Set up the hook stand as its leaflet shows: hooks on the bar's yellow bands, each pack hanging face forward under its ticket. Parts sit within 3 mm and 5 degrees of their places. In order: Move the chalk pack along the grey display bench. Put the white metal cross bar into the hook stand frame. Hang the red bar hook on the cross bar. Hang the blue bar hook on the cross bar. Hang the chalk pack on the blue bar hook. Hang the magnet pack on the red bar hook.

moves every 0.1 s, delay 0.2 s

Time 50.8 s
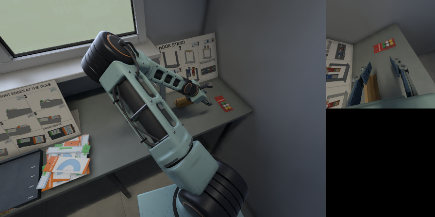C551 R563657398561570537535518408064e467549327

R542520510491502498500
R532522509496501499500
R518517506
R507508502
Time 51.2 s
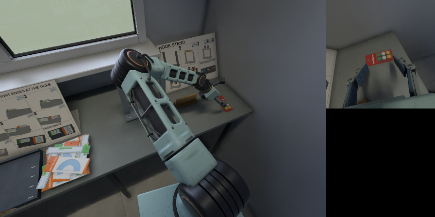C551 R582665401564573522532500405091e475567340

hold
hold
R500500501500500500500
hold
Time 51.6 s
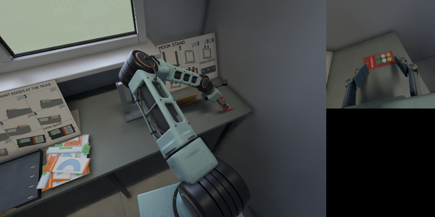C551 R586668402564573523533501405092e480570344

hold
R506506497
R512512495500501500500
R515515498
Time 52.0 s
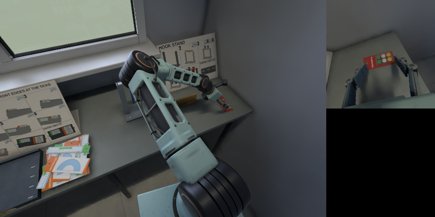C551 R586668403564573523533500406092e480570344

R512515502500500500474
R510512503500500500500
R507509502
R503504501
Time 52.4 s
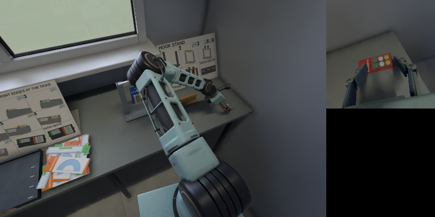C551 R592674402565573522532500405085e485573347

hold
R500501500
R500501500500500500497
R500500500
R496496499
R491490497
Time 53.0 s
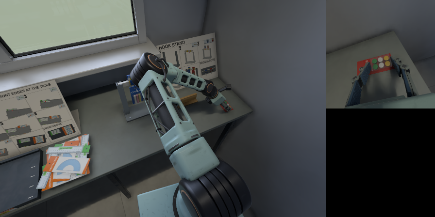C551 R593676402565573522532500405068e487575348

R481482495503500500500
R472479493507501501500
R461481491512501501500
R454484490516502501500
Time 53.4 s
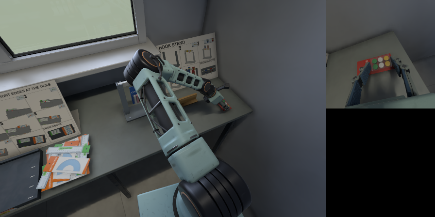C551 R587670401564573524532503405068e483570346

R451486490518502502500e491458476
R452487490518502503500
R457489492518502503500
R461491493518502503500
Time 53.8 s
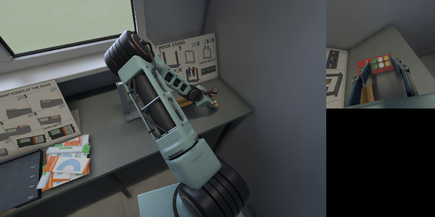C551 R567664397564566540529527408068e477553336

R465494494518501504500
R469496494518500505500
R473498495518499505500e493504497
R476500496518499505500
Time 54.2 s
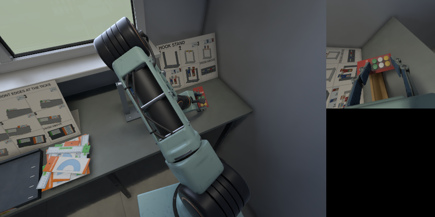C551 R551660394561556556526552419068e476544330

R478501496518499506500
R478500496518499506500
R477499494518498506500
R474497493518498507500
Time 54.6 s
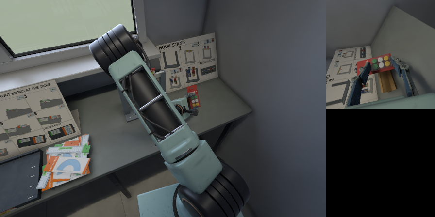C551 R540660392557543570521574437068e473547329

R472494491517497507500
R469492488517496507500
R466489485517496507500e476516485
R463486484516495507500
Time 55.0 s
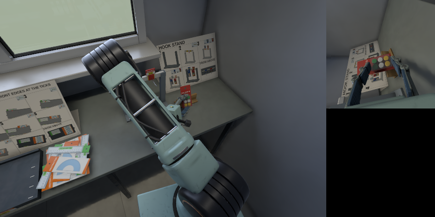C551 R528658389550528582515590459068e466554328

R460484482516494507500
R459482480516494507500
R457481478517493508500
R458482480516493507500
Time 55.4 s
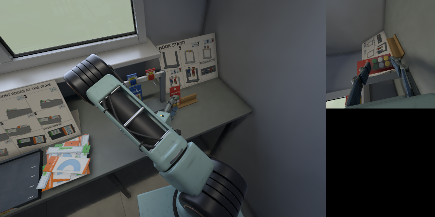C551 R512651382542512590507598483068e456559321

R464486493512495505500
R472491506508497504500
R485495508504498502500
hold
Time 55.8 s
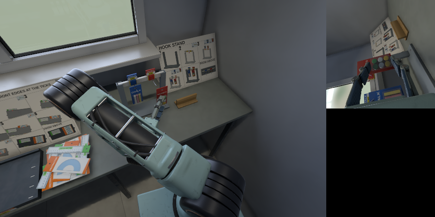C551 R495645377534497594498600504068e449562312

R500500500
hold
hold
hold
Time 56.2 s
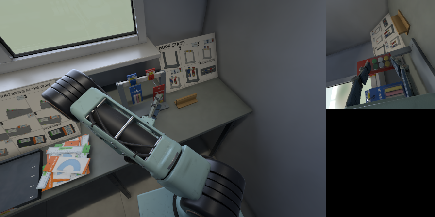C551 R493644378532496595497600506068e448562311

R498500503
R495501507500501500500
R494501508
R494501508
R495502508
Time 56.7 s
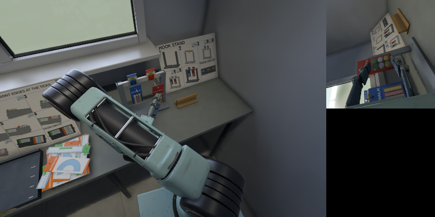C551 R491644380533496594497600506068e448562311

R496504509
R496504510500500500500
R495504510
R494502511
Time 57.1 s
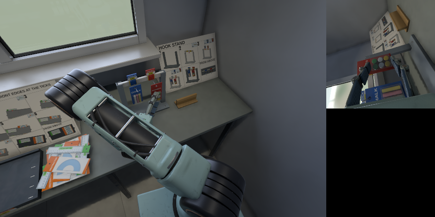C551 R489645384533495594497600506068e449563312

R494501513
R494500514
R494500513
R496501507
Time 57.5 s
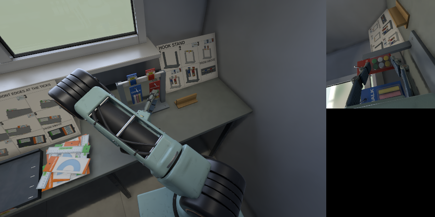C551 R487646389533495594497600506068e449563314

R499502502
R500502500
hold
hold
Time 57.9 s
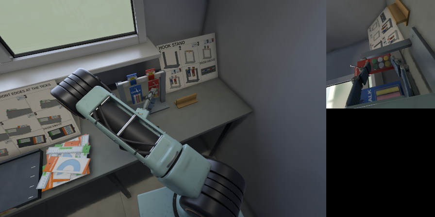C551 R486647392533495594497600506068e450564315

hold
R500500499500500500518
hold
R500500500
hold
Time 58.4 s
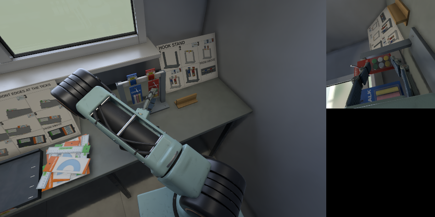C551 R486647392533495594497600506068e450564315

hold
hold
R499500497
R498500493
R495501485
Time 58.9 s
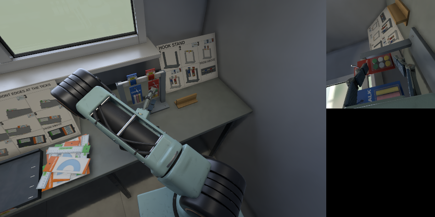C551 R486647392533495594497600506086e450564315

R492501478
R492499474
R495494474
R498486477
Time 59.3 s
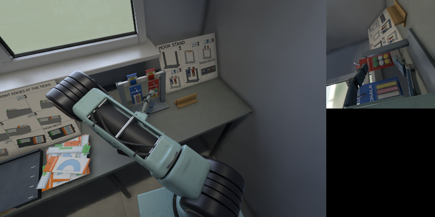C551 R484647386533496594497600506086e448564312

R502477481
R505477486
R505483491
R503490496
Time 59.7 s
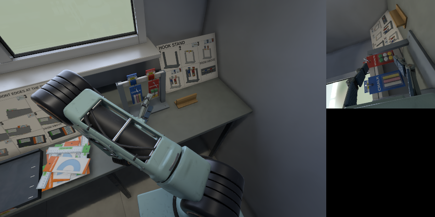C551 R483641376533496594497600506086e447558306

R501496499
R500499500
hold
hold
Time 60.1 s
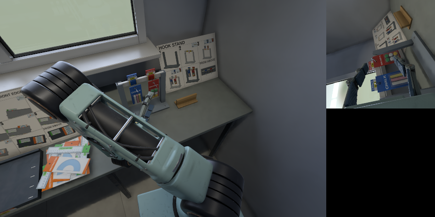C551 R484636373533496594497600506086e448553304

hold
hold
hold
hold
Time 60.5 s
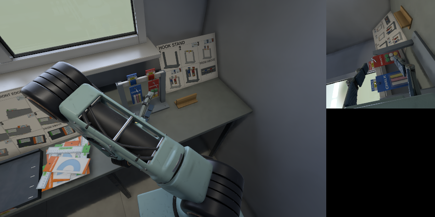C551 R484636373533496594497600506086e448553304

hold
hold
hold
